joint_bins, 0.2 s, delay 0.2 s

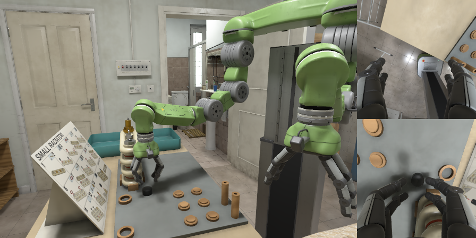R joints 6 4 50 47 135 126 149, 557 -246 76, 0 0 -100, 95 -33 0, 38, tips 18 -27 147, 18 27 147, -18 27 147, -18 -27 147. L joints 8 -26 91 52 72 -162 154, 461 252 210, 0 0 -100, 0 -100 0, 126, tips 18 74 147, 18 -74 147, -18 -74 147, -18 74 147. Torso joints 835. Base. Camera 925 391 458, -62 -75 -21, -77 64 -2

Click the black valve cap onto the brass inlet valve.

128 128 128 128 128 128 128 77 128 128 128 128 128 128 128 128 128 128 128 128 128 128 128 128 128 128 128 255 128 128 128 128 128 128 128 128 128 128 128 128 128 128 128 128
